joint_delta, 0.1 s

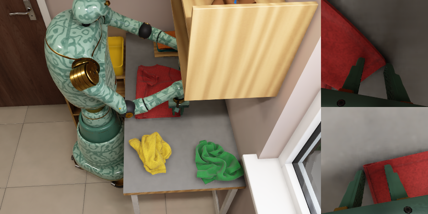R joints 32 -3 -14 82 131 139 52, 492 -144 822, -1 0 -100, -100 -1 1, 34. L joints 62 12 -59 52 83 -104 -25, 575 149 824, -1 1 -100, 100 0 -1, 34. Torso joints 356. Base. Camera 342 -1187 2193, 3 62 -78, 100 -5 0

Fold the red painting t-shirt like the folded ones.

R491487514487503463512500 L495492497478481528480500 B500500500
